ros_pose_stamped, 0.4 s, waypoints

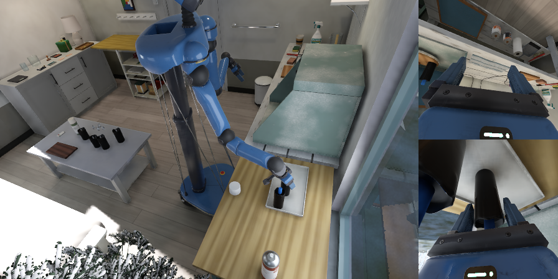R 529 -481 955, 36 25 -90, -57 82 0, 65. L 288 541 1050, 57 0 -82, 0 100 0, 94. Base. Camera 318 -1286 1993, -16 73 -66, 99 11 -12
right_pose: {position: {x: 0.5289, y: -0.4812, z: 0.9547}, orientation: {x: -0.291, y: 0.930, z: 0.068, w: 0.216}}
right_gripper: {position: 0.0648}
left_pose: {position: {x: 0.2880, y: 0.5410, z: 1.0504}, orientation: {x: 0.000, y: 0.955, z: -0.001, w: 0.297}}
left_gripper: {position: 0.0940}
base: {forward: 0.0000, left: 0.0000, turn_left: 0.000}

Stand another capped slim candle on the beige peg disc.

right_pose: {position: {x: 0.5291, y: -0.4812, z: 0.9544}, orientation: {x: -0.291, y: 0.930, z: 0.067, w: 0.215}}
right_gripper: {position: 0.0437}
base: {forward: -0.0001, left: 0.0000, turn_left: 0.000}
